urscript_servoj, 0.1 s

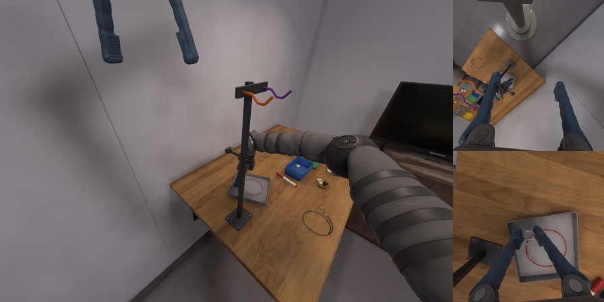R joints 98 6 -125 56 -74 69 -55, 671 -15 58, 5 20 -98, 97 -26 0, 24. L joints 158 23 -115 73 -95 151 159, 389 147 605, 0 0 -100, 11 99 0, 124. Camera 109 6 607, 84 5 -54, 6 -100 0
servoj([1.7189, 0.1040, -2.1743, 0.9757, -1.2855, 1.1962, -0.9635]) # right
rq_move(205) # right
servoj([2.7607, 0.3946, -2.0132, 1.2729, -1.6642, 2.6411, 2.7755]) # left
rq_move(0) # left

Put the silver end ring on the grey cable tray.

servoj([1.6696, 0.0945, -2.1777, 0.9536, -1.2958, 1.1553, -0.9539]) # right
rq_move(255) # right
